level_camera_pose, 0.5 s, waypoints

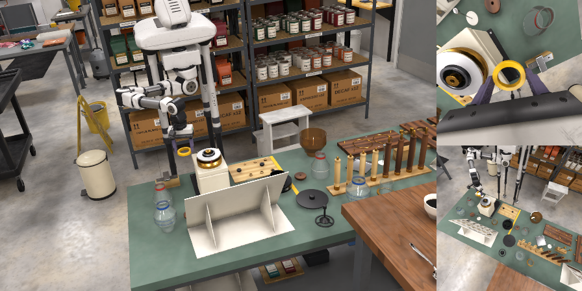R -265 871 1579, 0 100 1, -100 -1 7, 66. Base. Camera 1117, -6 48 88, 99 12 0
R434718645500600501400499507066 B500500500

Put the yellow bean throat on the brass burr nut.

R459710639500600501400500504056
